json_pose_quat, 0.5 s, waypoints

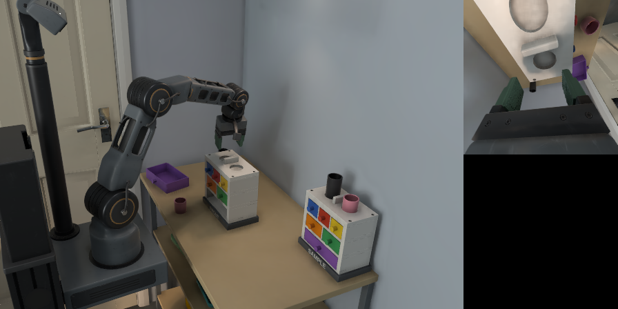R 524 180 263, 2 21 -98, -99 11 0, 70. Base. Camera -142 -1053 870, 44 79 -42, 88 -47 2
{"arm": {"position": [0.524, 0.180, 0.263], "rotation": [0.080, -0.662, 0.742, 0.073], "gripper": 0.070}, "base": [0.000, 0.000, 0.000]}

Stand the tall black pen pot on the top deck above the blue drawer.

{"arm": {"position": [0.574, 0.364, 0.219], "rotation": [0.231, -0.496, 0.825, 0.140]}}
